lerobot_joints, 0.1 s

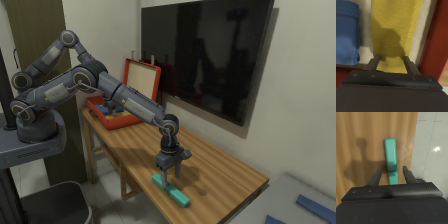R joints 46 47 -4 57 -18 55 42, 433 -673 67, 2 -14 -99, -99 -13 0, 61. L joints -27 53 -10 99 -28 31 45, 483 41 50, 14 0 -99, 2 -100 0, 70. Torso joints 494. Base. Camera 64 -1089 581, 57 72 -39, 80 -60 6
{"right_j1.pos": 46.3, "right_j2.pos": 47.3, "right_j3.pos": -3.9, "right_j4.pos": 56.7, "right_j5.pos": -18.0, "right_j6.pos": 55.1, "right_j7.pos": 41.7, "right_grip.pos": 55, "left_j1.pos": -27.5, "left_j2.pos": 52.7, "left_j3.pos": -9.6, "left_j4.pos": 99.3, "left_j5.pos": -27.8, "left_j6.pos": 31.4, "left_j7.pos": 45.4, "left_grip.pos": 63, "t1.pos": 494.4, "forward.pos": 0.0, "left.pos": 0.0, "turn_left.pos": 0.0}

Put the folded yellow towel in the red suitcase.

{"right_j1.pos": 46.3, "right_j2.pos": 47.2, "right_j3.pos": -3.9, "right_j4.pos": 56.8, "right_j5.pos": -18.0, "right_j6.pos": 55.1, "right_j7.pos": 41.7, "right_grip.pos": 55, "left_j1.pos": -27.3, "left_j2.pos": 54.7, "left_j3.pos": -10.3, "left_j4.pos": 99.4, "left_j5.pos": -28.2, "left_j6.pos": 29.0, "left_j7.pos": 46.0, "left_grip.pos": 61, "t1.pos": 494.4, "forward.pos": 0.0, "left.pos": 0.1, "turn_left.pos": 0.0}
